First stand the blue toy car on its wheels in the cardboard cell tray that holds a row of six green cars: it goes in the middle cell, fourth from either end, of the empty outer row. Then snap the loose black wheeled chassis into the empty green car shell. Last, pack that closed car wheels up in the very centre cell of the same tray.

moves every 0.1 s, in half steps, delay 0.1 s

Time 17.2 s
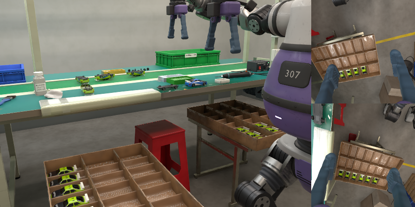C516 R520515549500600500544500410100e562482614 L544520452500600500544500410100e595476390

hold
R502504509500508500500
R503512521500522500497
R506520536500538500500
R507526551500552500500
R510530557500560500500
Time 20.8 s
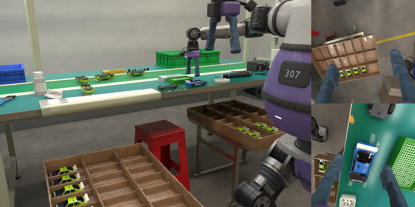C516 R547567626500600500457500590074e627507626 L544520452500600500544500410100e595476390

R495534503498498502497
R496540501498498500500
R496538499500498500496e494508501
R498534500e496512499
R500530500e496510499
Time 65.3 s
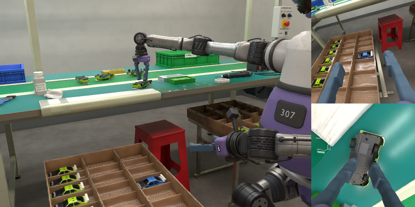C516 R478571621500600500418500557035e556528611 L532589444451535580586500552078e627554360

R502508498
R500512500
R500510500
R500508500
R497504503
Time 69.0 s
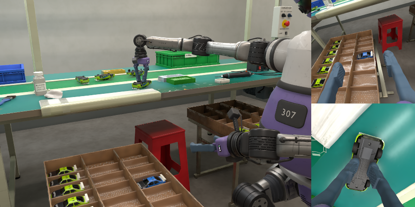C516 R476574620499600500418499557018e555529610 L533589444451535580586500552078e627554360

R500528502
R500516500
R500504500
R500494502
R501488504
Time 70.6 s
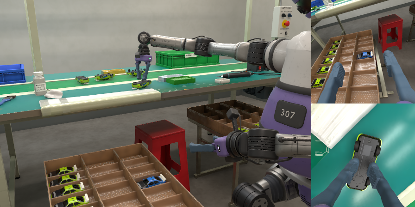C516 R477571621488598482418500557018e561529615 L532589444451535580586500552078e627554360

R501512504473500519531
R500516500476500515500
R500518498486500509500
R500518500
R500510500
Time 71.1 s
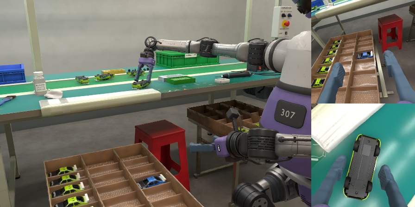C516 R477575622474588461418500557066e568531619 L532589444451535580586500552078e627554360

hold
hold
R500500500500500500472
hold
hold
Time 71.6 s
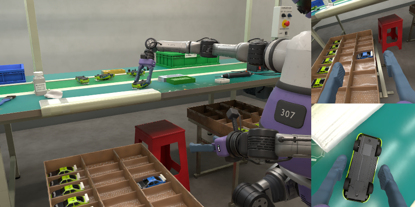C516 R477576622474588461417500556056e568531619 L532589444451535580586500552078e627554360

hold
hold
hold
R500478500
R499454494
R492440470500502500500
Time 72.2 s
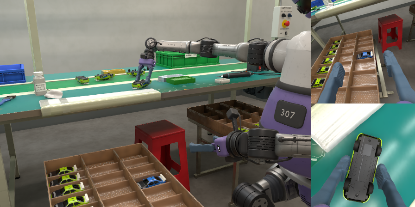C516 R477574622474588461418500557051e568531619 L532589444451535580586500552078e627554360

R484442443500506500500
R477464419500508500500
R474488404500508500500
R473498400500508500500
R475500400498508500500
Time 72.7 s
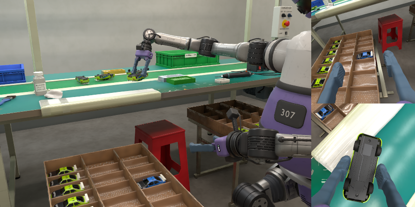C516 R472563605471589463421500561051e566530618 L532589444451535580586500552078e627554360

R475500400498510500500
R473500400500510500500
R473498400500508500500e468488478 Le500500500
R473498400498508502500
R473498400498510502500
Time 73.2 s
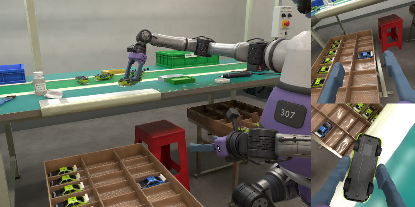C516 R466563580469589466426500567051e559529613 L532589444451535580586500552078e627554360

R475502400500510500500
R475504400500510500500
R477508401500508500500
R479518403500508502500
R481528403500510502500e459492452
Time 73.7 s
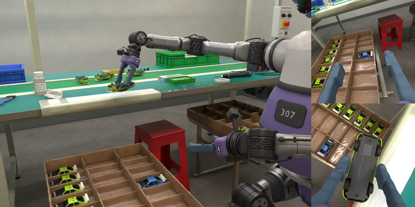C516 R458564549466589468433501574051e547527603 L532589444451535580586500552078e627554360

R484538406500512500500
R487546411500512500500
R491560420500510502500
R494568425500510502500
R499576432500510500500
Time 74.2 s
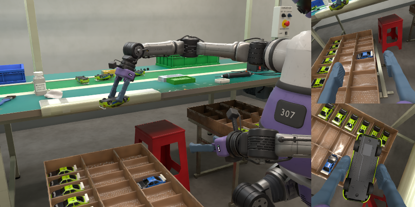C516 R453576524462589472441500581051e537527589 L532589444451535580586500552078e627554360

R501582439500510500500
R504586444500508502500
R506586446500508502500
R505588448500510500500
R505588448500510500500e484530445
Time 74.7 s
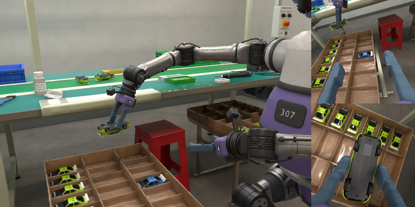C516 R454599507460588476448500586051e531535576 L532589444451535580586500552078e627554360

R505588448500508500500e486532442
R504586448500508502500e489538438
R503584449500510502500
R504578454500510500500
R504560464500506500500
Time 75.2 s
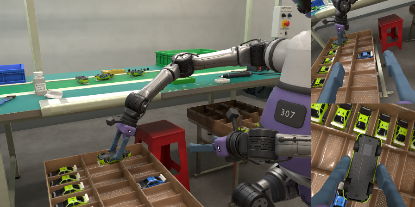C516 R455623492458588479456500590051e527545559 L532589444451535580586500552078e627554360

R504542474500504502500
R501520488
hold
hold
hold
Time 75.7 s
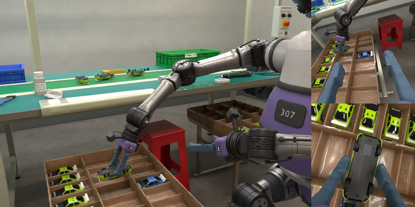C516 R455634486457588481460500591051e528551551 L532589444451535580586500552078e627554360

hold
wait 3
R498522500
R496546499
R497556497
R498552498
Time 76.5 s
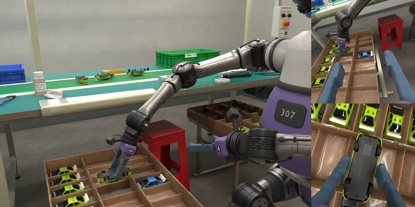C516 R455638486457588481460500591051e528555549 L532589444451535580586500552078e627554360

R500548500
R498544502
R498540500
R500534500
R500522500
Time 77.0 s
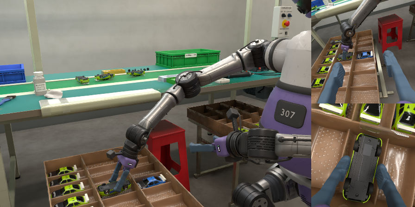C516 R454651486457588481460500591051e532563541 L532589444451535580586500552078e627554360

R500508500500500500510
R500502500500500500505
hold
hold
hold
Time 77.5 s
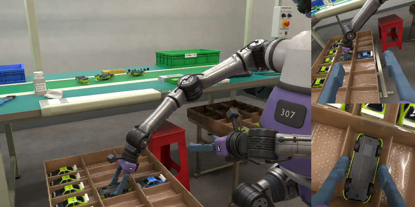C516 R454655485457588481460500591055e533566539 L532589444451535580586500552078e627554360

hold
R502480500
R502460500500500500505
R505444503
R511438505500500500515
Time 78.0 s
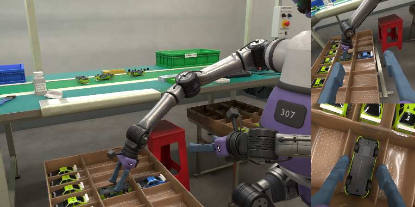C516 R455649486457588481460500591056e531562542 L532589444451535580586500552078e627554360

R519426508
R524416512500500498510e485438556
R528416512
R528422512500500498504
R523440509
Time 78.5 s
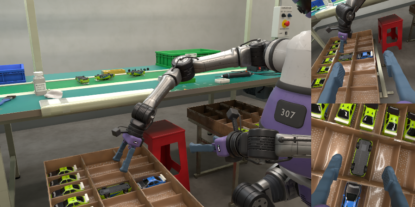C516 R461627488457588481460500592084e527548557 L532589444451535580586500552078e627554360

R515456505
R507478504
hold
hold
hold
hold
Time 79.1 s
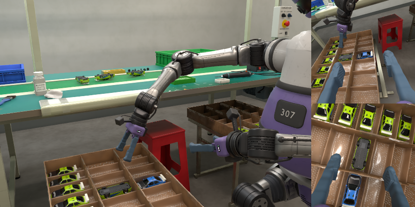C516 R464620490457588481460500592085e528542563 L532589444451535580586500552078e627554360

hold
hold
R500502498
hold
hold
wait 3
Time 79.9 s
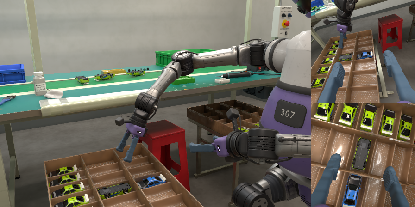C516 R464620489457588481460500592085e528542563 L532589444451535580586500552078e627554360

hold
hold
hold
hold
hold
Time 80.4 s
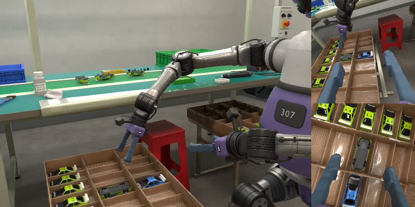C516 R464620489457588481460500592085e528542563 L532589444451535580586500552078e627554360

done
